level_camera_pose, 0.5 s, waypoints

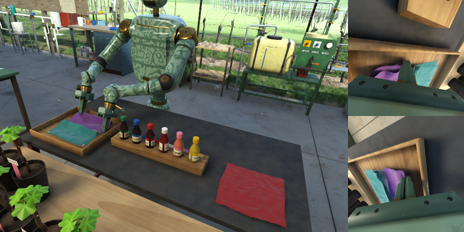R -523 621 1151, -17 91 -38, 38 42 82, 2. L -344 642 991, -18 90 -38, -39 -43 -81, 0. Base. Camera 666, 3 48 88, 100 -5 0
R369655538483591462538542582002 L414660498482590462461457419000 B500500500

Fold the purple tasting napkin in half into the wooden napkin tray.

R369655538483591462538542583000 L413661496482591462461458418000
